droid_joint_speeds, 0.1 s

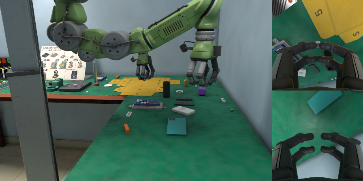R joints 32 -7 73 52 106 164 47, 450 -429 200, 0 0 -100, 90 44 0, 14, tips 18 -15 130, 18 15 130, -18 14 130, -18 -14 130. L joints -5 -20 59 71 56 -134 -92, 477 136 101, 8 -11 -99, 85 53 1, 5, tips 18 10 131, 18 -10 131, -18 -6 129, -18 7 129. Torso joints 706. Base. Camera -1 -1049 398, 32 91 -27, 94 -34 -3

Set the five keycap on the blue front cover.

[0.00, 0.00, 0.00, 0.00, 0.00, 0.00, 0.00, 0.89, 0.000, 0.000, 0.000, 0.000, 0.000, 0.000, 0.000, 0.000, 0.000, 0.000, 0.000, 0.000, -0.65, -0.01, -0.22, 0.12, 0.01, 0.01, -0.89, 1.00, 0.000, 0.000, 0.000, 0.000, 0.000, 0.000, 0.000, 0.000, 0.000, 0.000, 0.000, 0.000, 0.000, 0.000, 0.000, 0.00]
